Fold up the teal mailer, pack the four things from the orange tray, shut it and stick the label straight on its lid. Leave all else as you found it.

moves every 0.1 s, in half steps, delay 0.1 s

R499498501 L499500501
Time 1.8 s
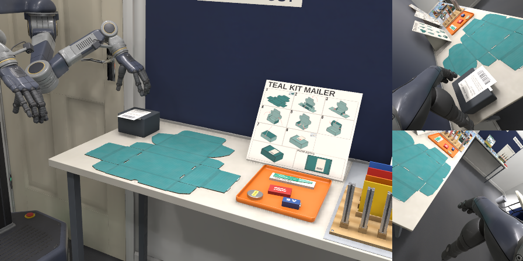C519 R386592532500600500587500450096t515488623i521606624m504606625r487607622l472604602e305583515 L443597630500600500413500550096t515512623i521394624m504394625r487393622l472396602e369582608

R499492501 L499494501
R499480501e503480500 L499480501e503480500
R500464503e501466501 L500464503e503464500
R499456504e501458501 L499456504e501458501
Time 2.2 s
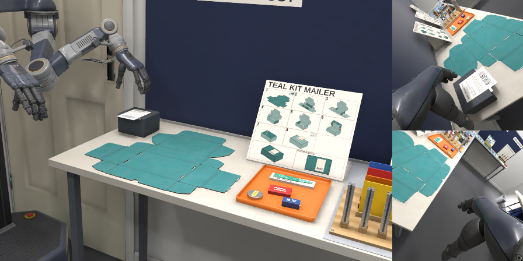C519 R386587532500600500587500450096t515488623i521606624m504606625r487607622l472604602e305578514 L443592630500600500413500550096t515512623i521394624m504394625r487393622l472396602e369577608

R497460503e499460501 L497460503e499460501
R499472501e499470501 L499472501e497470500
hold
hold
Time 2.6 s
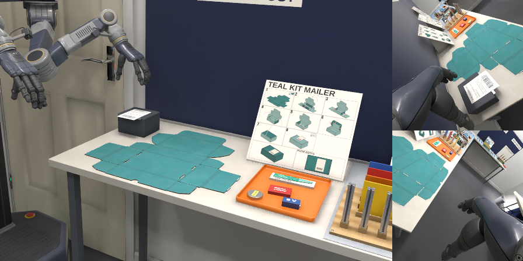C519 R386581532500600500587500450096t515488623i521606624m504606625r487607622l472604602e305572515 L443586630500600500413500550096t515512623i521394624m504394625r487393622l472396602e369571608

hold
hold
hold
hold
B500498502
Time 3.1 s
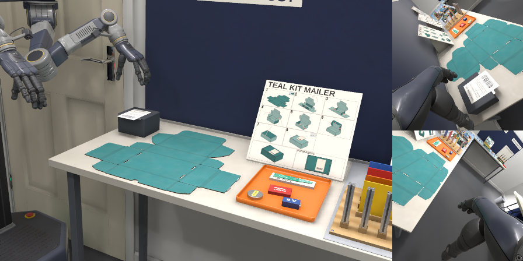C519 R386581532500600500587500450096t515488623i521606624m504606625r487607622l472604602e305572515 L443586630500600500413500550096t515512623i521394624m504394625r487393622l472396602e369571608

B501494505
R499498501 B502489509
B503486513
B504482516
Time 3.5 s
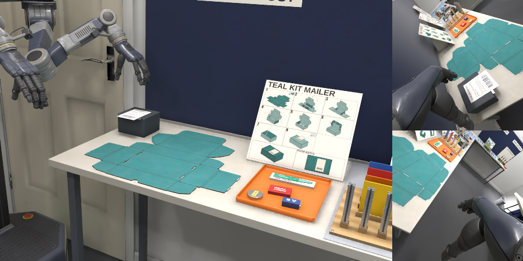C519 R387581531500600500588500453096t515488623i521606624m504606625r487607622l472604602e306572510 L442586630500600500412500547096t515512623i521394624m504394625r487393622l472396602e368571605

B505478519
B506474523
B506471526
B507468529
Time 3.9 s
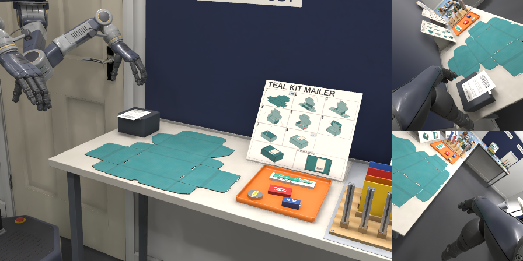C519 R391581526500600500591500458096t515488623i521606624m504606625r487607622l472604602e310572503 L439586628500600500409500542096t515512623i521394624m504394625r487393622l472396602e367571601

B508464532
B509460535
B510457537
B511455540
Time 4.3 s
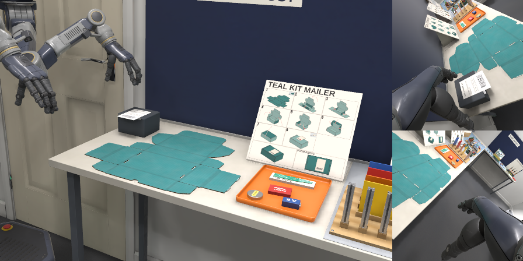C519 R397581519500600500595500467096t515488623i521606624m504606625r487607622l472604602e319572488 L435586626500600499405500532096t515512623i521394624m504394625r487393622l472396602e366571591

B511452543
B512449545
B513447548
B513445550
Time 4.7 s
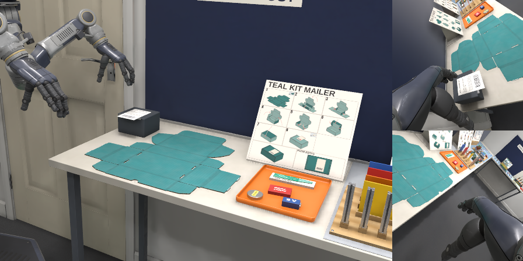C519 R407581510500600500598500483096t515488623i521606624m504606625r487607622l472604602e337572465 L428586621500600500402500517096t515512623i521394624m504394625r487393622l472396602e366571574

B514442551
B515440553
B515438555
B515437556
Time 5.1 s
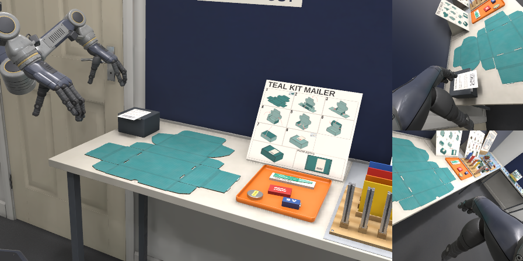C519 R420581501500600500600500499096t515488623i521606624m504606625r487607622l472604602e358572446 L422586614500600500400500501096t515512623i521394624m504394625r487393622l472396602e368571558

B516436558
B517435559
B517434559
B517433559
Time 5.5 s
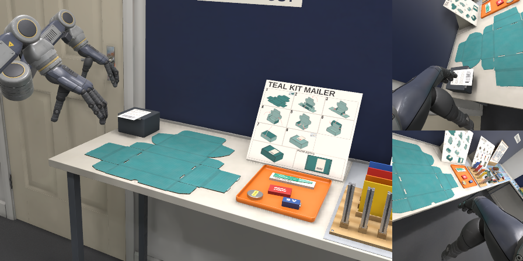C519 R436581495500600500598500517096t515488623i521606624m504606625r487607622l472604602e385572429 L417586607500600500402500482096t515512623i521394624m504394625r487393622l472396602e374571542

B517432560
B517432561
B517433561
B516433560
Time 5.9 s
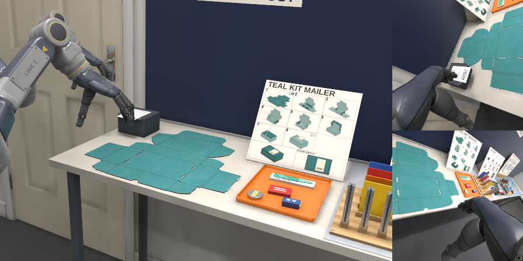C519 R451581492500600500594500534096t515488623i521606624m504606625r487607622l472604602e408572420 L414586598500600500406500466096t515512623i521394624m504394625r487393622l472396602e381571529

B516433559
B517434559
B517435558
B516436557
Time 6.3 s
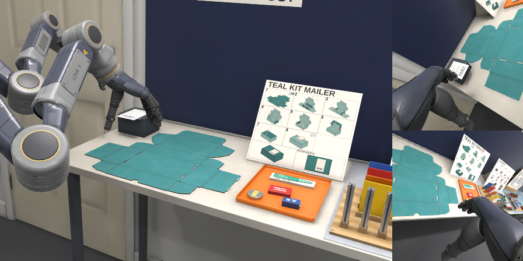C519 R468581491500600500586500550096t515488623i521606624m504606625r487607622l472604602e439572412 L412586589501600500414500449096t515512623i521394624m504394625r487393622l472396602e392571515

B515438556
B515440554
B514441552
B514443551
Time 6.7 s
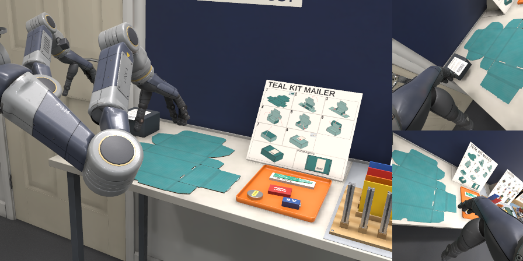C519 R483581493500600500576500565096t515488623i521606624m504606625r487607622l472604602e469572411 L411586580500600500424500435096t515512623i521394624m504394625r487393622l472396602e405571504

B513445549
B512447547
B512450545
B511453542
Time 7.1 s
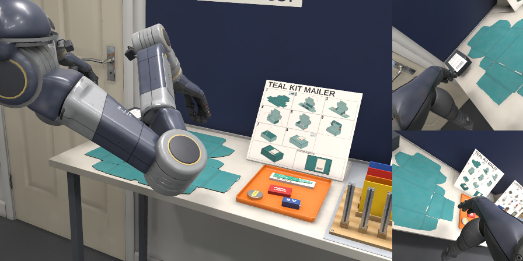C519 R498581498500600500564500577096t515488623i521606624m504606625r487607622l472604602e501572415 L412586572500600500436500423096t515512623i521394624m504394625r487393622l472396602e421571495

L496500501 B510456539
B509459537
B509462534
B508465531
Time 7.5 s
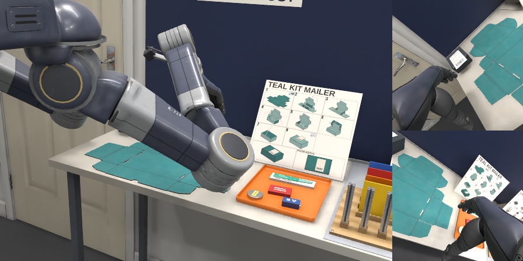C519 R508581503500600500555500584096t515488623i521606624m504606625r487607622l472604602e520572421 L414586566500600500445500416096t515512623i521394624m504394625r487393622l472396602e431571491

B507469527
B506473524
B505476521
B504479518
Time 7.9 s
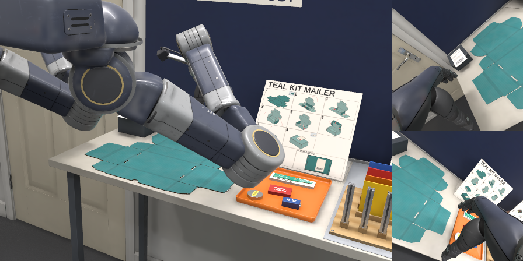C519 R513581506500600500549500587096t515488623i521606624m504606625r487607622l472604602e530572425 L415586563500600500451500413096t515512623i521394624m504394625r487393622l472396602e437571489

B503483515
B503488511
B502492508
B501495504
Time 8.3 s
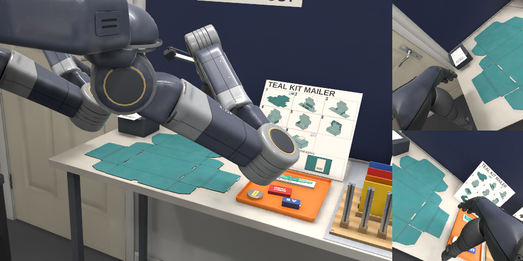C519 R517581509500600500545500589096t515488623i521606624m504606625r487607622l472604602e538572428 L416586561500600500455500411096t515512623i521394624m504394625r487393622l472396602e442571488

hold
hold
hold
hold
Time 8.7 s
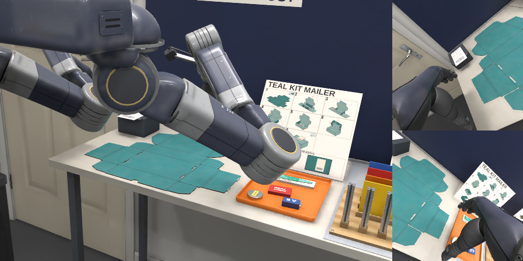C519 R517581509500600500545500589096t515488623i521606624m504606625r487607622l472604602e539572429 L416586561500600500455500411096t515512623i521394624m504394625r487393622l472396602e442571487

hold
Lt503498501i500498499
Lt530479502i501490496m500493499r500498499
Lt555449491i503474485m500482496r499488496l498497498
Lt554422471i505467477m500469489r497480491l494491493
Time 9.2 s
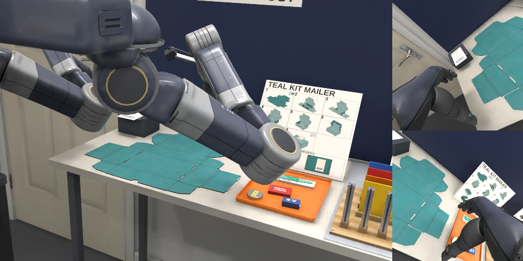C519 R517581509500600500545500589096t515488623i521606624m504606625r487607622l472604602e539572429 L416586561500600500455500411091t547492625i522384620m504385624r487389620l471395602e442571487

Lt519413454i505473478m500464480r496468480l490485487
Lt489434461i503483483m500477485r496476483l490483483
Lt480464478i501493492m500488490r498487488l494489489
Lt485486493i500497496m501495496r499496496l497494493
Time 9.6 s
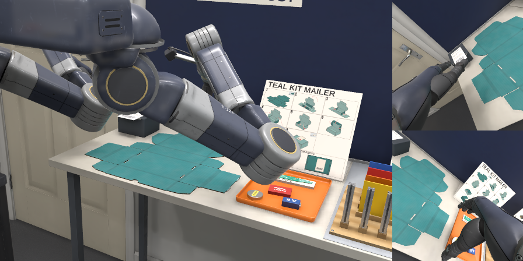C519 R517581509500600500545500589096t515488623i521606624m504606625r487607622l472604602e539572429 L416586561500600500455500411035t568405579i526359600m504352607r483358602l462381591e442571487

Lt491495499i500498497m501496497r500497496l499497496
Rt504502501i500502499 Lt495497499m500498498l499497496
Rt531521502i501510496m500507499r500502499 Lr500500499l499498497
Rt555551491i503526485m500518496r499512496l498504498 Lr500501500
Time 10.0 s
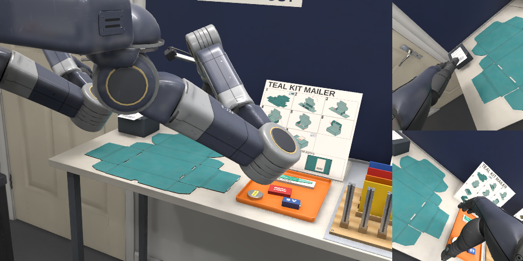C519 R517581509500600500545500589096t518489624i521606624m504607625r487607622l472604602e539572429 L416586561500600500455500411028t556397575i526359601m504347603r483357601l460378587e442571487

Rt554578471i505533477m500531489r497520491l494509493 Lt499499499r500501500
Rt519587454i505527478m500536480r496532480l490515487 Lr499497495
Rt488566461i503517483m501523485r496524483l491515485 Lt501500500
Ri501507492m501512490r498513488
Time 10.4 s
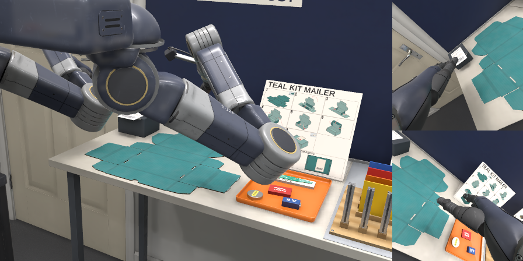C519 R517581509500600500545500589047t577579589i526638603m504644610r484636607l465614595e539572429 L416586561500600500455500411027t556396574i526359601m504347602r483360603l460379588e442571487

Rt485514493i500503496m500505495r499505494l497506493
Rt493506497i500502497m500504496 Lt499500500
Rt495503499 Lt498499500r500497496
R499502499497498500500t497502499l499502497 Lt499500500
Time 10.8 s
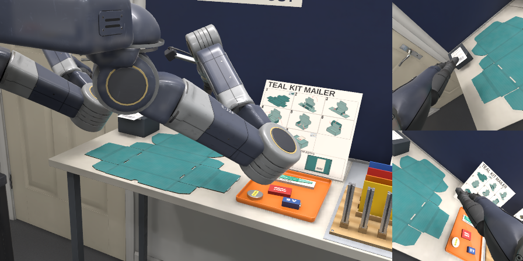C519 R517581509500600500545500589028t557603575i526640601m504653602r482644598l461621588e539572429 L416586561500600500455500411028t557397574i526359601m504347602r482358602l460379588e442571487

R500508500494492500500
R501516501492486503500 Lt501500500
R504522501489480503500t501500500 Lt500499500
R504528501487474504500
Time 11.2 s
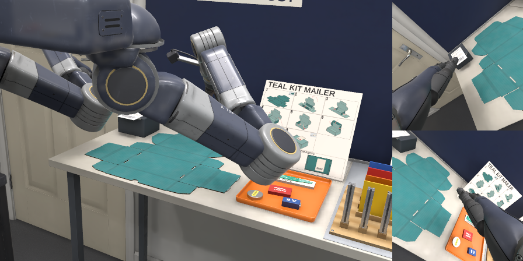C519 R518585509499600493535507593028t556604575i526641601m504653602r482644598l461620589e539572428 L416586561500600500455500411028t557397574i526359600m504347602r483358602l460379588e442571487

R506532503486470509500t501500500
R509534503487466510500t499500500
R511538503490462510500
R513538504493460513500t499500500e498506490 Lt500499500
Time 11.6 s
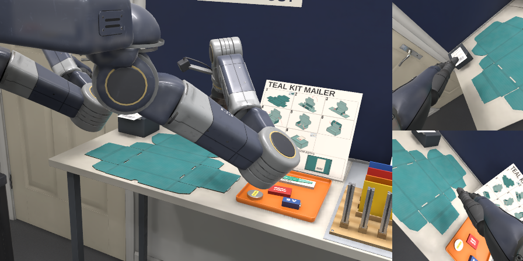C519 R519592509495598483513517598028t556604575i526641601m504653602r482644598l461620589e538574427 L416586561500600500455500411028t556396574i526359600m504347602r483358602l460379588e442571487

R514538505499460516500e498504490 Lt499499500
R518538507504460518500e497506489 Lt501500500
R523536508510460518500e496508490 Lt500500501
R527534512517464517500e497508489 Lt501501500
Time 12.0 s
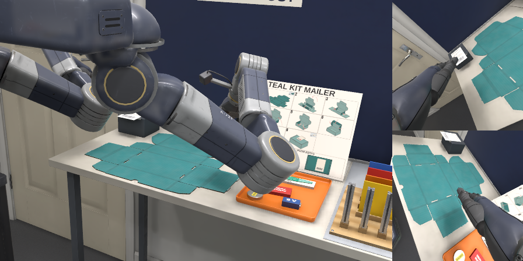C519 R523601511488597481480516597028t556604575i526641601m504653602r482644598l461620589e538575425 L416586561500600500455500411028t556396574i526359600m504347602r483358602l460379587e442571487

R531534514524470515500e497508489 Lt499500500
R536532512527474512500e496510490
R538530512530478510500e494510492
R541528512533484507500e497506492
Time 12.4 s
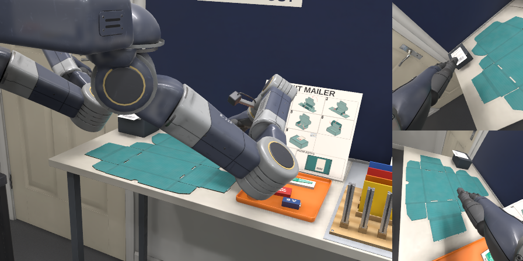C519 R531608514480598495457496590028t556604575i526641601m504653602r482644598l461620589e537577422 L416586561500600500455500411028t555396574i526359600m504347602r483358602l460379587e442571487

R544526512533490504500e497506492
R544526509530496501500e497506494
R544524507527498498500e497504494
R541520504523500497500e497504497
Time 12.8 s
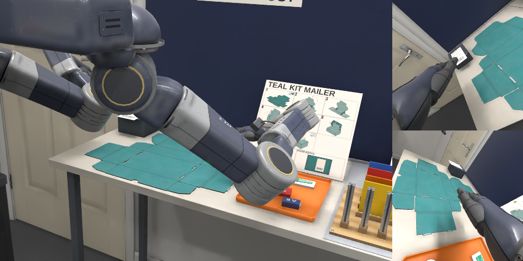C519 R541615518477596517452474584028t556604575i526641601m504653602r482644598l461620588e536578420 L416586561500600500455500411028t555396574i526359600m504347602r483358602l460378587e443571487

R534516502518502496500e497504497
R527512501516502496500e497502497
R520508500513502496500e499502499
R511504500
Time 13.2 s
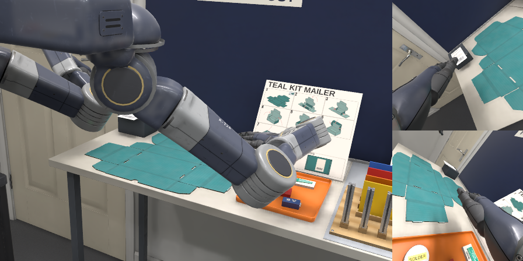C519 R549618519480593530452463580028t556604575i526641601m504653602r482644598l461621588e536579419 L416586561500600500455500411028t555396574i526359600m504347602r483358602l460378587e442571487

R504502499501502499500
hold
hold
hold
Ll500498497
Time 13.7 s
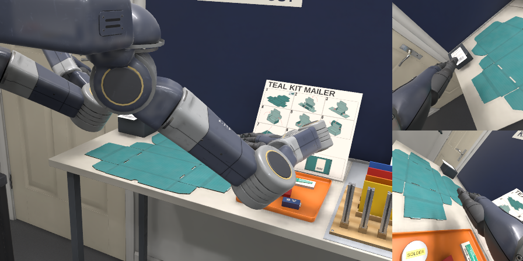C519 R550619519481593532453463580028t556604575i526641600m504653602r482644598l461621588e535580418 L416586561500600500455500411028t555396574i526359600m504347602r483358601l460378587e442571487

R496496499
hold
R496496499
hold
hold
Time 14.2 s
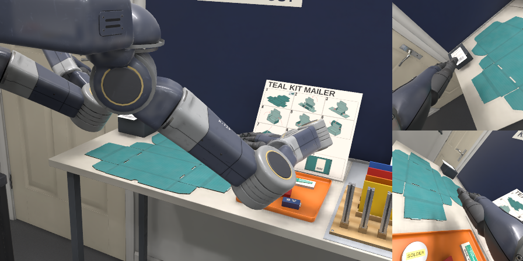C519 R550619519481593532453463580028t556604575i526641600m504653602r482644598l460621588e535580418 L416586561500600500455500411028t555396574i526359600m504347602r483358601l461378587e442571487

hold
L497498500
L500494503503502500500
Rl500502497 L501488507506504500500
L506482511506506500500e493506510
L509476514508508500500e490510513
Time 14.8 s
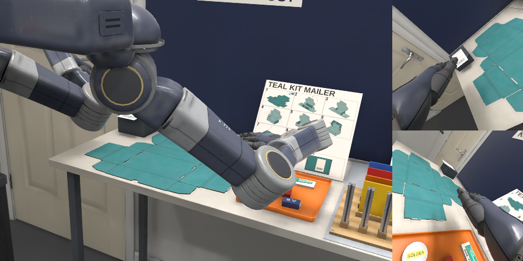C519 R550619519481593532453463580028t556604575i526641600m504653602r482644598l461621588e535580418 L417584562500600503453503412028t555396574i526359600m504347602r483358601l461378587e442571488

L510472518513510501500e489510514
Rl499502497 L516466521514512503500e487510516
L521460521514514503500e485510519
L524458521517516503500e482510521
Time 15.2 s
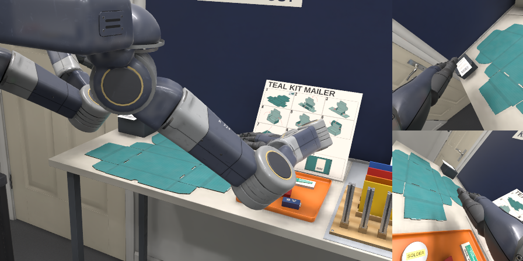C519 R550618519481593532453463580028t556604575i526641600m504653602r482644598l461621588e535580418 L421577567499599512446510417028t555396574i526359600m504347602r483358601l461378587e440573491

L526458519518520504500e480512523
L531456517517522505500e476514527
L537456514517524508500e473514527
L541462509517528511500r500501500e471514527
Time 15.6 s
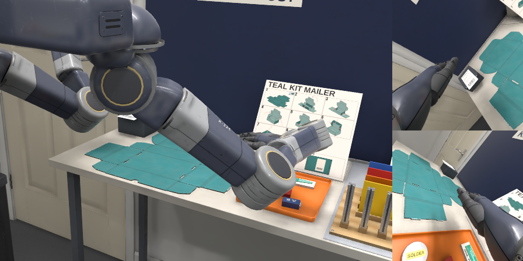C519 R550619519481593532453463580028t556604575i526641600m504653602r482644598l460621588e535580418 L428567572498597525433518428028t555396574i526359600m504347602r483358601l461378587e436576496

L542468505516530513500r500497496e468516527
L544474501514530514500e465516530
L545480497513530518500e464516529
L544486492514530520500e461514529
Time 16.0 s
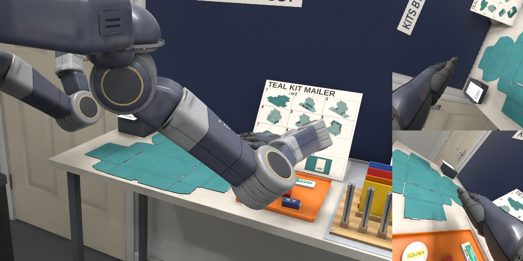C519 R550619519481593532453463580028t556604575i526641600m504653602r482644598l460621588e535580418 L439561573495593538416516448028t555396574i526359600m504347602r483358602l460378587e429579503

L542494491514530520500e459514527
L542500491514528522500e458514526
L541500492517526522500e456512525
L539504491519526521500e455512523
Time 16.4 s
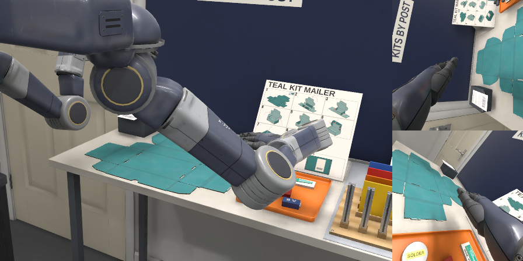C519 R550618519481593532453463580028t556604575i526641600m504653602r482644598l460621588e535580418 L449559571488586550405505469028t555396574i526359600m504347602r483358601l460378587e420582509

L539508491521526521500e456512522
L541514490521524521500e455510520
L541520487521524521500e454508519
L539530483519526518500e452508518
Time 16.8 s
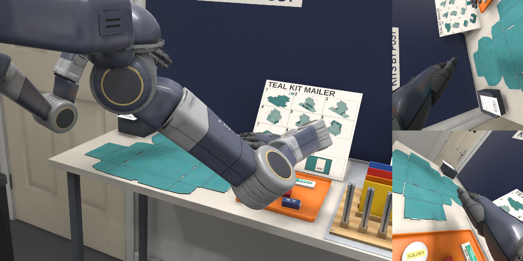C519 R550618519481593532453463580028t556604575i526641600m504653602r482644598l460621588e535580418 L460562569486572568401490490028t555396574i526359600m504347602r483358601l460378586e408585515

L538540481514526517500l500499499e451508516
L532550481509526511500e445506516
L527562481501524507500l500499498e439506516
L518572479493522501500l499498497e435504512
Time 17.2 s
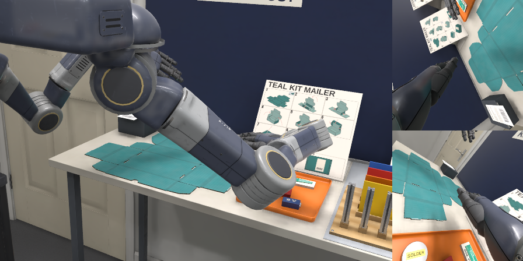C519 R550619519481593532453463580028t556604575i526641600m504653602r482644598l460621588e535580418 L467571566492566575402481506028t555396574i526359600m504347602r483358601l460377586e399586518

L511578477484518496500l499499498e429504509
L501584473476514490500r500501500l500499499e424504507
L494586469467508485500r499497496l500499499e421504501
L485580466462504482500e424502495
